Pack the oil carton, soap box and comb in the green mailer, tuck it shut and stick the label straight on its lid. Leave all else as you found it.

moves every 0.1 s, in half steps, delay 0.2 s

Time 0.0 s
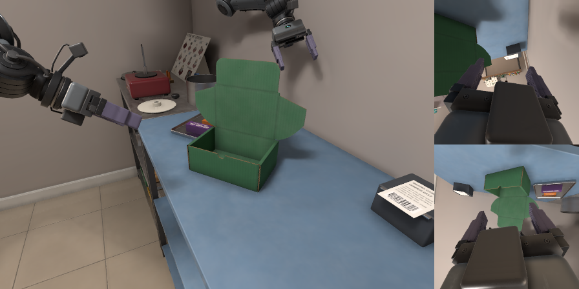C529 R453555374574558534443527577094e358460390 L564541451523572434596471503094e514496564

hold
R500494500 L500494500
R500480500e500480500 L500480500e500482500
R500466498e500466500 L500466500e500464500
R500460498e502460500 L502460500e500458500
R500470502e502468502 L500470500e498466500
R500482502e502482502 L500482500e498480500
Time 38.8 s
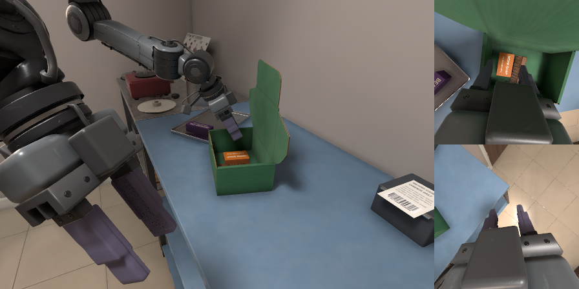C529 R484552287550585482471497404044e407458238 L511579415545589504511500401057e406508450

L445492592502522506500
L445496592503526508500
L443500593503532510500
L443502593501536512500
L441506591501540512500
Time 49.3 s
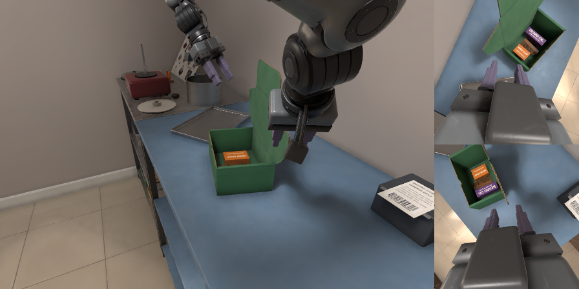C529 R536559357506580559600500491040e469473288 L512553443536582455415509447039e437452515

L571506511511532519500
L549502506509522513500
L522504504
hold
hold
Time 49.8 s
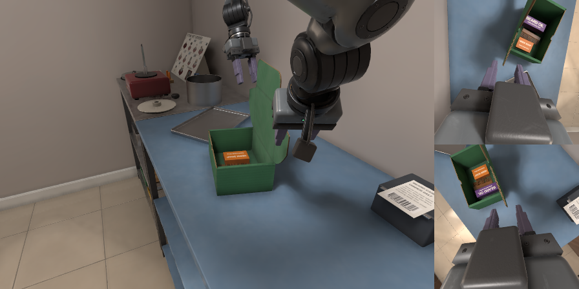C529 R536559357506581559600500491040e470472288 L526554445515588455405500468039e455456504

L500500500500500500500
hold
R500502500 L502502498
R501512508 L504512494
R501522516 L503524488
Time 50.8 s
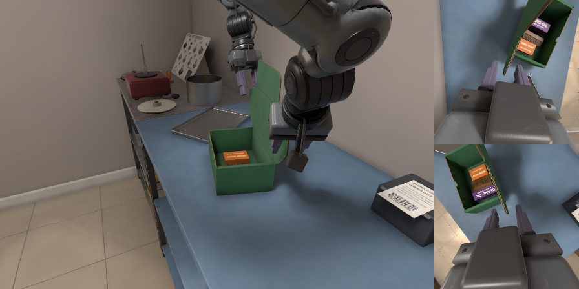C529 R536568364506581559600500491040e472475299 L527564440515588455405500468039e459463498

R484506501498502500500 L486506497
R482502499500512500500 L484500497500490500500
R480500502500522500500 L483498493500476500500
R476502504500532500500 L483500491500466500500e471500520
R478502506500542498500 L483500491500458500500e471502518
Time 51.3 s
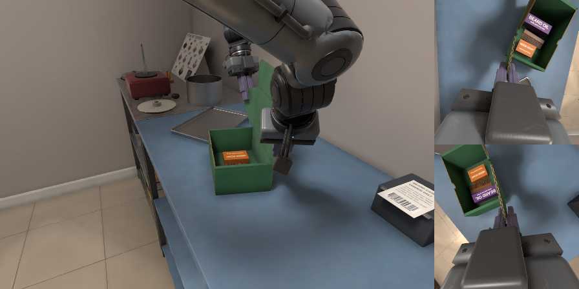C529 R532570365510581558598500482007e466479294 L524567438519588457409500460007e456464499

R479502510502546498500 L483500489500456498500e469506516
R479502510502544498500 L483502487500456498500
R481502511502544496500 L485502487500456498500
R481502513502544494500 L485500485500456496500
R481504515502544494500 L485502483500456496500
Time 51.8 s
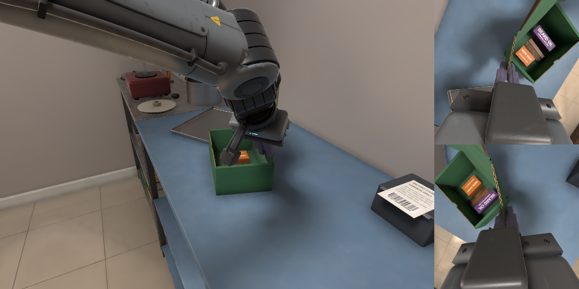C529 R526570367534580549583499444006e449489284 L519567436536588468432501426006e447466503

R483504517502544496500e459526509 L487502483500456496500
R483504519504544496500e465524517 L489502481498458494500
R485506519504544494500 L490504481498458494500
R485506519503542492500 L490504481497458492500
R485508519503542490500 L490506479497460490500
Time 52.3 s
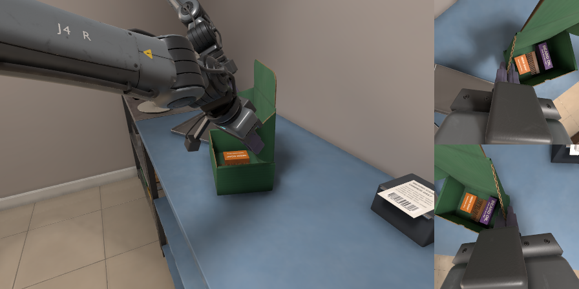C529 R521571371555577532552498415006e438497287 L516567431551585486469503405006e443473501

R486510521505542488500 L490508479497460486500e498534472
R486512521507540485500 L490510479497462484500
R487516517508534479500 L489512481496466478500
R487520513508528473500 L485518483496472472500
R485524509506516467500 L483524489499484466500
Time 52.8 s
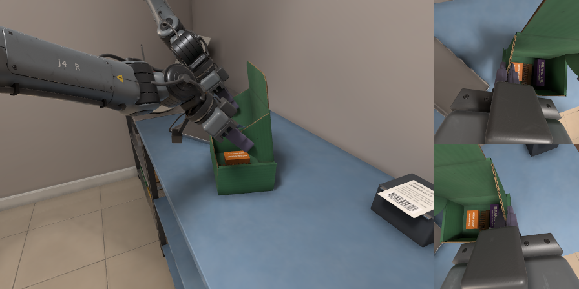C529 R517573376574567512516500401006e432503301 L513570426564577505508500400006e442482492

R486528503505508462500 L482526495503494462516
R490526499503502464500 L484526497505500465500
R494522498500498470500 L488520499506502471500e492534446
R498512498499498482500 L494510498505502484500
hold
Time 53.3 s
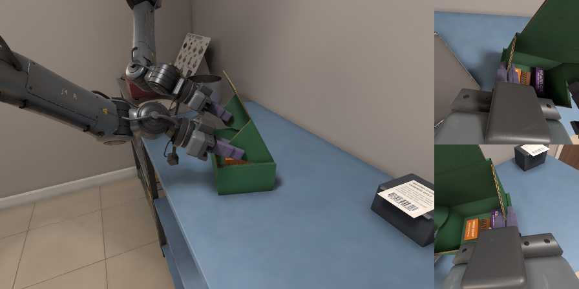C529 R513580377592538510510502400006e427506318 L508576424585551512515498401006e442494476

R502500500500500500500 L502500500
hold
hold
hold
hold
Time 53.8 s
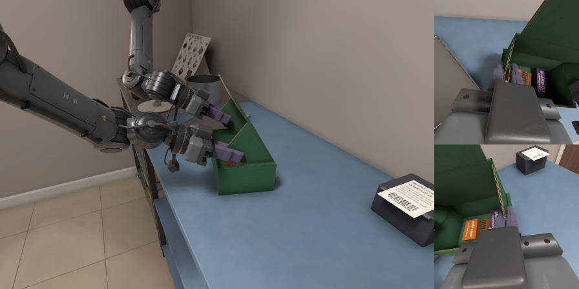C529 R513580377592537510510502401006e426506319 L508576424586550512514498401022e442494475

L486490499500502498500
L470480498502502500500
L456468503506508504500
L455458509513516507500e477482546
L466456523523526512500e471468568
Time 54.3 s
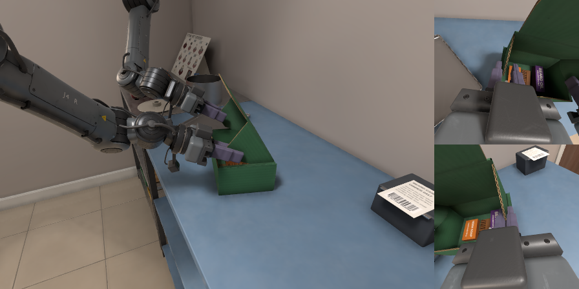C529 R514580377592537510510501401006e426506319 L502572424585551510511500401022e441493478

L480456530531536518500e488444583
L498452532534542519500
L510448529534542521540
L524440520534542521540
L537434513534540519540
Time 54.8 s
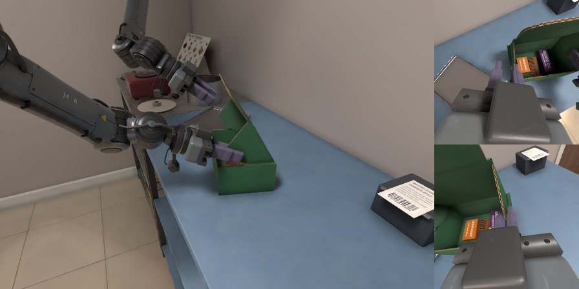C529 R514580377592537510510502400006e426506319 L498559432577564499476527407022e439477499

L541438509529536518540
R500500500 L538446505523530516540
L537450505521526514528
L534456499521526514500
L533462491523526514500
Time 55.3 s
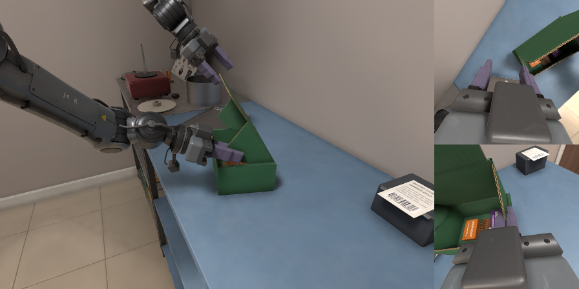C529 R514580377592537510510502401006e426506319 L508543434565576494444543429069e443457511

L533464485523526514500e556486478
L534474467525530518500e583498454
L533488439530536520500e604516420
L527502412534538521500e620528385
L522514396534538521500e620522360
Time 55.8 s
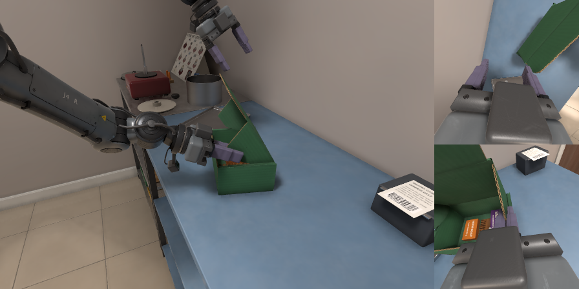C529 R513580377592537510510502400006e426506319 L517534426552585497421546460076e460455501

L507522409527530518500
L483528441517518511500e548512420
L466534471509508507500e519510460
L461538489e501514484
L465544495500500504500
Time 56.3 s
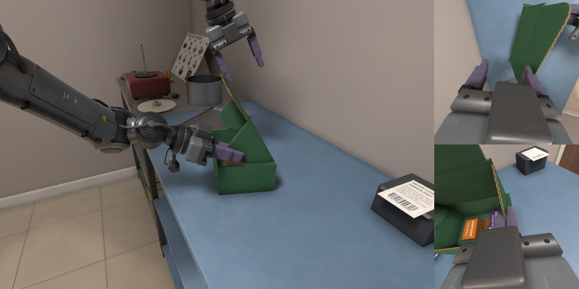C529 R514580377592537510510501401006e426506319 L516540407540591505409540490076e479459476

L472554496498500504500
L484556497498500504500
L494558498498500504500
L506558500498498504500
L514554503498498506470
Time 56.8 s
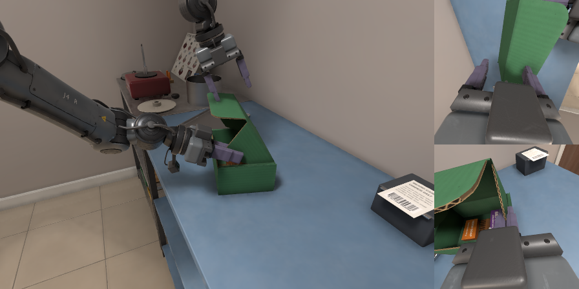C529 R514580377593537510510502400006e426506320 L510553406536593504408537490076e476465475

L518548503498500506500
L516544503500500506500
L514538503500500506500
L516530503
L514522501500500502500
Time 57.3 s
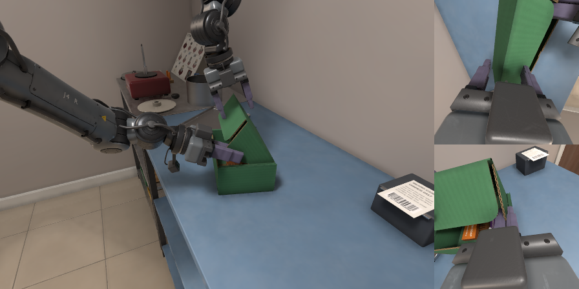C529 R514580377592537510510502400006e426506319 L514566407530595504405530489053e476468472

L508516501
L504510502
hold
hold
R498500500500500500516 L500502500500500500504
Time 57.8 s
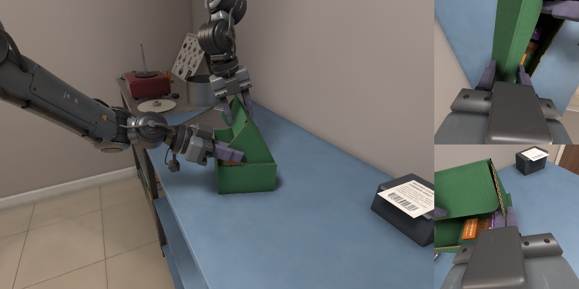C529 R514580377592537509510501400006e426506319 L516569407529596504405529490046e476469471

hold
hold
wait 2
L500502500500500500497
hold
L500502500500498500509
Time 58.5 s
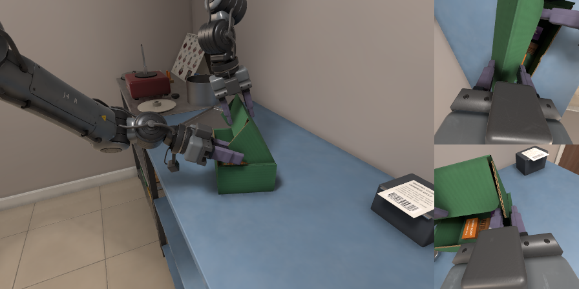C529 R513580377592537509510501400022e426506319 L516569407529596504405529490050e476469471

hold
hold
R498500500
R486496499
R471488494
R451480488e485504455
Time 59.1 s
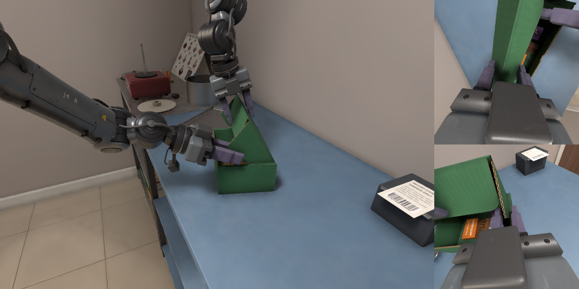C529 R513580377592537509510501400022e426506319 L516569407529596504405529489050e476469470

R442474474500500500504 L500502500500500498500e502496502
R450470446 L498506500499502492500e500496506
R466470422504500500500 L494512500501502486500
R481476413518502503500 L488522501502504476500
R492482416532504504500 L482530499504504468500
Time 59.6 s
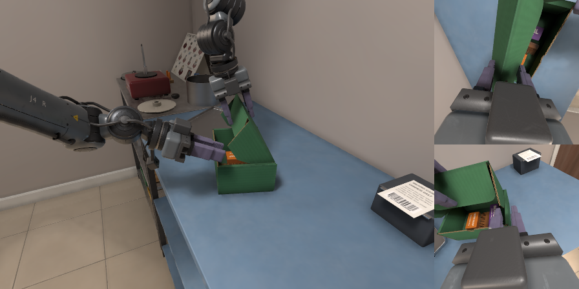C529 R500573366592537510510503400026e421506299 L516570407534594503407535490050e476469472

R502488424544508505500e491472414 L478536500503502466500
R509494429553508508500e494468424 L478536502504500468500
R511494431555508508500e491468431 L478534502
R507494429555508508500e489468437 L480530502500500502500
R507494433557508508500e488470445 L484522501498502522500
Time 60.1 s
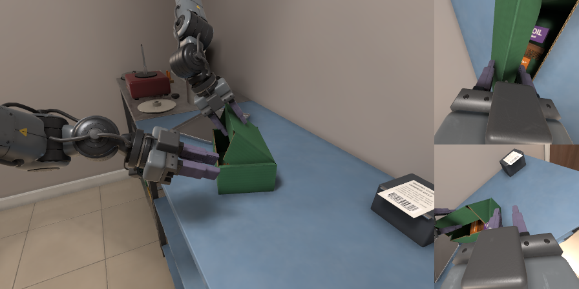C529 R500569344591537520502544410026e417498276 L511578407558581505419559493050e475471469

R509494431557510508500e486470453 L486514501497500536500
R509494431555508508500 L482510501497500536500
R509494429555508508500 L476512500496500528526
R509492429555510508500 L474512498498500520500
R507494431555508510500 L476510500499500512500
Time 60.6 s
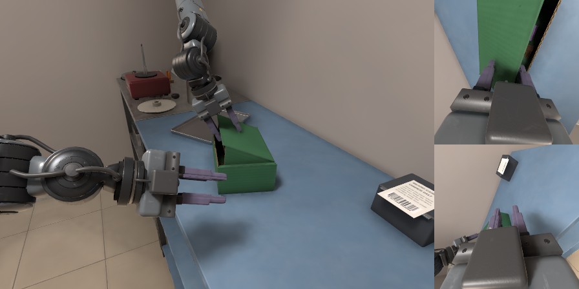C529 R503568325590530530491583445026e414490263 L507581406538593503408538492051e472474471

R507494433553508508500 L484506499500500506500
R508492441549508506500 L496504500
R505494458535506505500e497494492
R504496474520504502500 L500500500500500500506
R503500488510502501500
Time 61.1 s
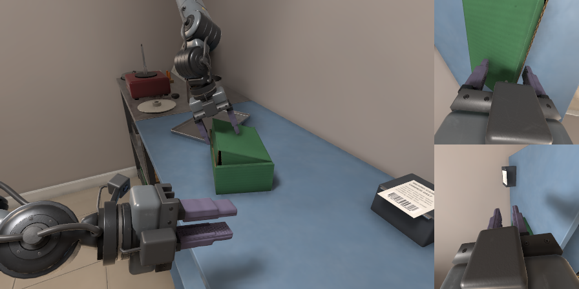C529 R504566310591522536482597486026e410486259 L504583406533594503406533492076e471475471

L498502502
L498508502
L496514500
L494522498
L494528498
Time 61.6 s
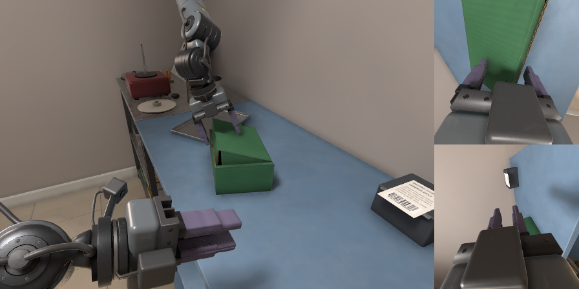C529 R505566307591521536481598493026e410487259 L503584407533594503406533492083e471476471

L496528498
L498522498
L500516498
L500510498500500502500
hold
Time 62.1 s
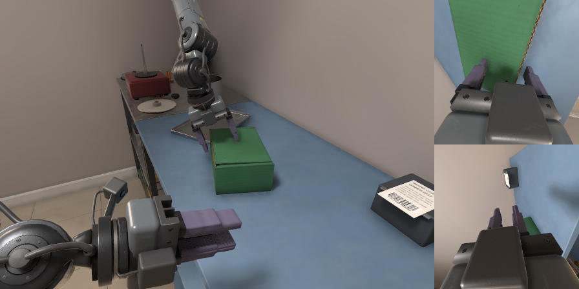C529 R505566307591521536481598492026e410487259 L502589406533594503406533492082e470478468

hold
L500482498
L498458500498498502462e508482519
L499442514496488498500
L496438528492478497500
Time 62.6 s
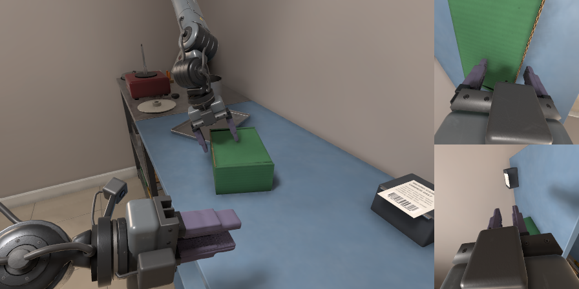C529 R505566307591521536481598492026e410487259 L502585406533594503406533491082e470476470

L491450543485464493500
L490462555481452491500
L488468559479450492500
L488468559479450490500e457476567
L488468559479448490500e459472561
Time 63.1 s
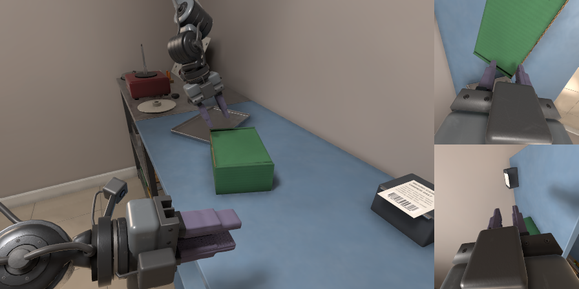C529 R505566307591521536481598492026e410487259 L500572418538593502418534455045e462472488

L488470559479448490500
L489470561479448490500
L487468561479448490500
L489468561479450490500
L490468559479450490500
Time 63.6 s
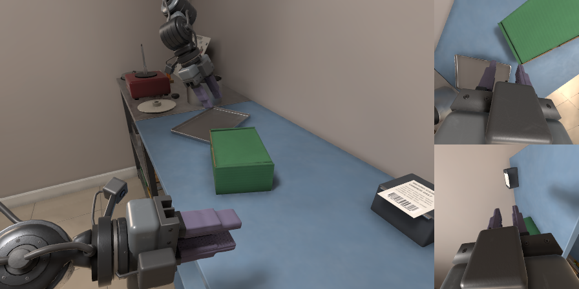C529 R505566307591521536481598492026e410487259 L497564435545589505455527415045e449464504

L489468561479450490500
L487468561479450490500
L488470557481452491500
L490472553481456491500
L493480539487468493500
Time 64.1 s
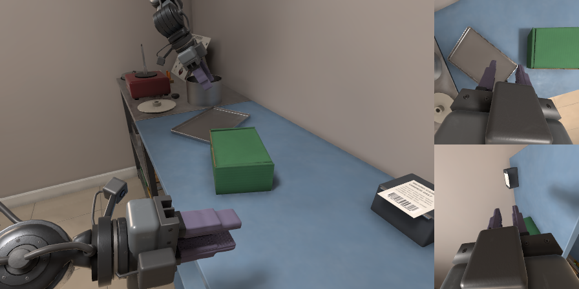C529 R505566307591521536481598492026e410487259 L493555452550586510502511401045e436455514

L494488525492480497500
L499496510496490498500
hold
hold
hold
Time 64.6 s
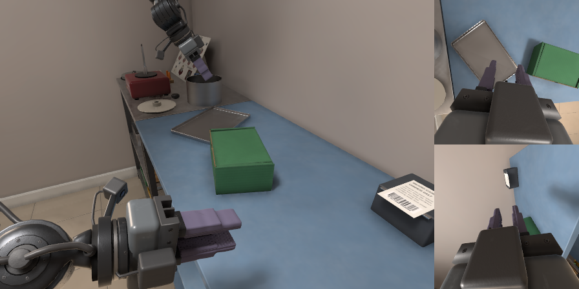C529 R505566307591521536481598492026e410487259 L492552458551585513520503402045e432451517

hold
B505503500
B515509500
B526515501
B535521501
R502498502 L502498500 B543526501
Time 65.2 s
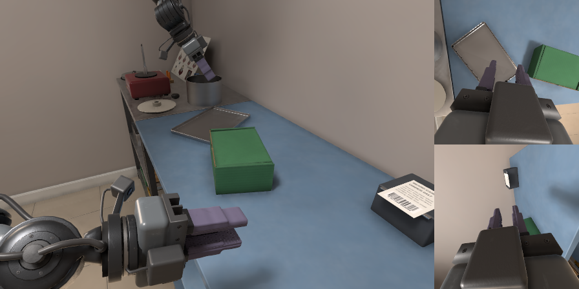C529 R511566311591521536481598492026e417487262 L498552461551585513520503402045e439451520

B549529502
B552531502
B554532501
B554532501
B551531502
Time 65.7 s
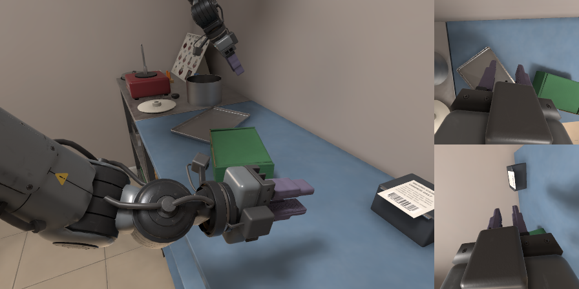C529 R539566326591521537481598492026e445487277 L525552476551585513520503402045e465451535

B547528502
B540524501
B532519501
B522513501
B512507500
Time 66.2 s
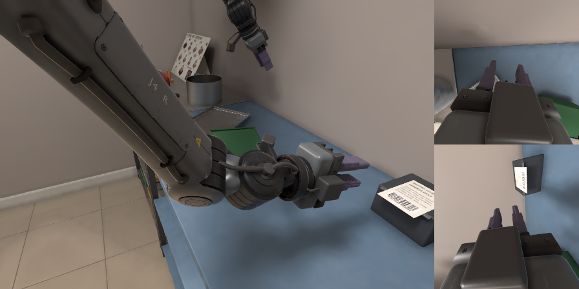C529 R565565341591520537481598492026e470487291 L550551491551585514521503402045e490451549

hold
hold
hold
hold
hold
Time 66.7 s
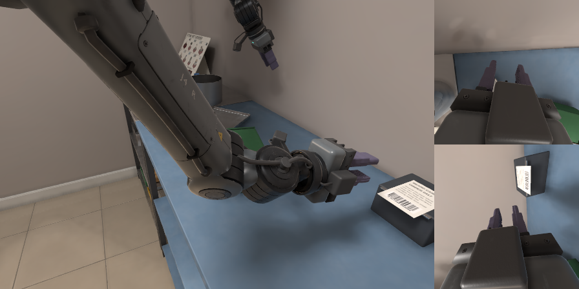C529 R567566342591521537481598492026e473486292 L553552492551585514521503402045e493451550

hold
R504510498
R512522493
R521540486
R531556482
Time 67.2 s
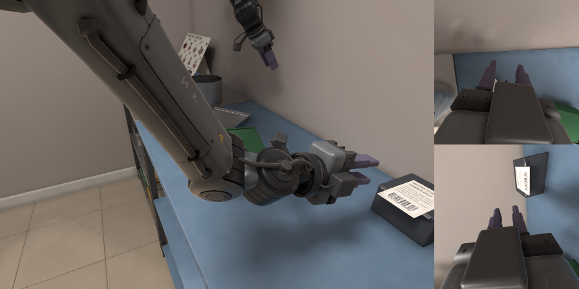C529 R568568341591521537481598492026e474488294 L553552492551585514521503402045e493451550

R537560487
R540558495
R544546503
R545534511
R543524513
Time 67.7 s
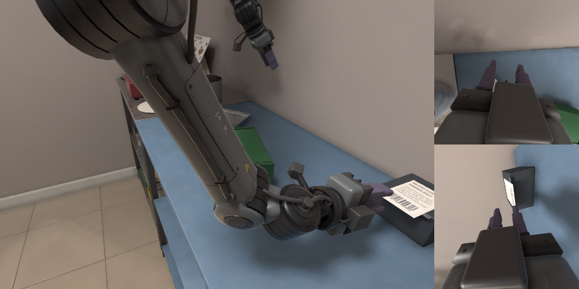C529 R579583339591520537481598492026e482499312 L553552492551585514521503402045e493451550

R539518513
R533510514
R527506512
R519504507
R510502503
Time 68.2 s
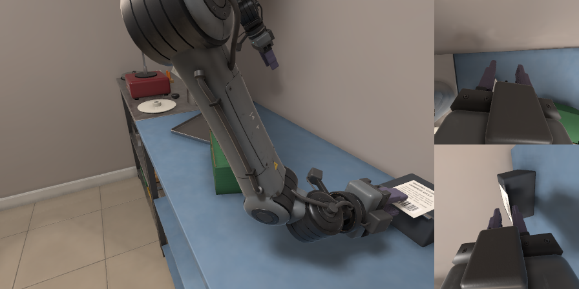C529 R589587343591520537481598492026e492502326 L553552492551585514521503402045e493451550

hold
hold
R502500500500500500474
hold
hold
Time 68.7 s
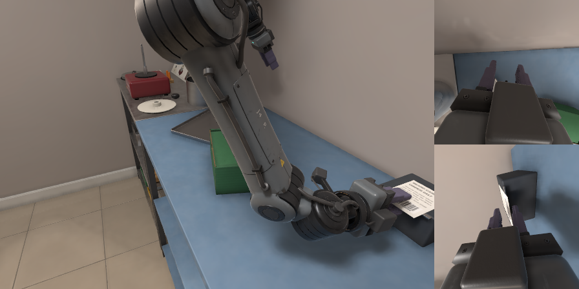C529 R590587343591521537481598492026e493502328 L553552492551585514521503402045e493451550

hold
hold
hold
hold
hold
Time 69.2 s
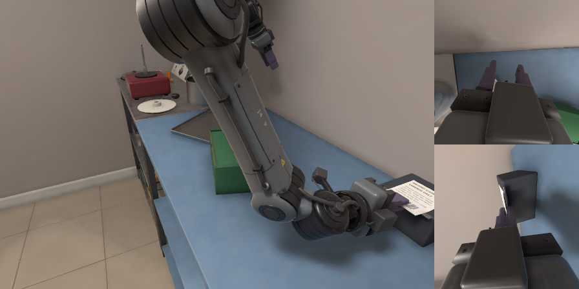C529 R590587343591520537481598492000e493502328 L553552492551585514521503402045e493451550

hold
hold
R498494498
R496486498
R492474495
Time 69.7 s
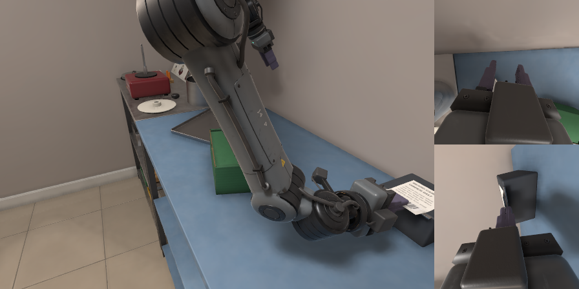C529 R590587343591520537481598492000e493502327 L553552492551585514521503402045e493451550

R481464493
R472460502
R465460515500502500500
R450464530500504500500
R435468541500504500500
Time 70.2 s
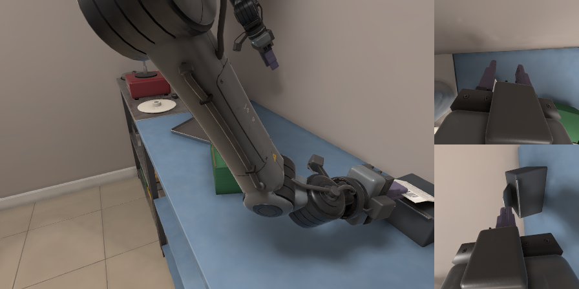C529 R585577344591521536481598492000e484497309 L553552492551585514521503402045e493451550

R427470548500506500500
R424472552500506500500
R422474556500506500500e459496489
R422476556500506500500e464498497
R422476554500506500500e460504507
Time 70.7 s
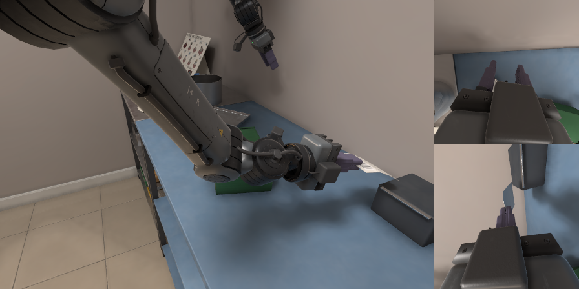C529 R564569357593522531479598493000e470494301 L553552492550585514521503402045e493451550

R422480556500506500500e457508515
R420484558500508502500e458512521
R422484556500508502500
R422486558502508500500
R422492558500508500500
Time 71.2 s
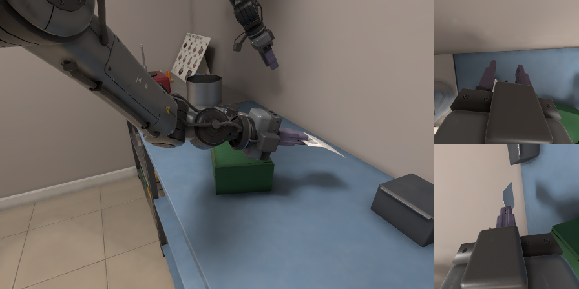C529 R543564372594524525477597494000e459496305 L553552492551585514521503402045e493451550

R422496560500508500500
R422500558500510500500
R422506560500510502500
R426512562500510502500
R432518557500512502500e443506589
